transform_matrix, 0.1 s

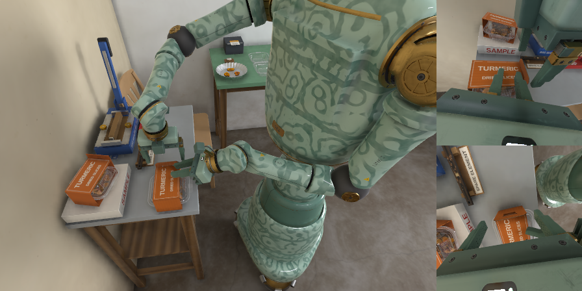R 480 -120 890, -4 -11 -99, -96 27 0, 101. L 458 -60 883, 79 -46 -42, -50 -86 0, 24. Base. Camera 501 427 1454, -25 -66 -71, -93 37 -2
right matrix: -0.272 -0.962 -0.036 0.480 -0.955 0.275 -0.109 -0.120 0.115 0.005 -0.993 0.890; gripper: 0.101
left matrix: 0.360 -0.504 0.785 0.458 -0.212 -0.864 -0.457 -0.060 0.908 -0.002 -0.418 0.883; gripper: 0.024
base: 0.000 0.000 0.000

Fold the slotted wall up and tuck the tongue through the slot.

right matrix: -0.273 -0.961 -0.038 0.473 -0.955 0.276 -0.109 -0.145 0.115 0.007 -0.993 0.930; gripper: 0.107
left matrix: 0.359 -0.504 0.786 0.440 -0.212 -0.864 -0.457 -0.023 0.909 -0.003 -0.417 0.915; gripper: 0.049
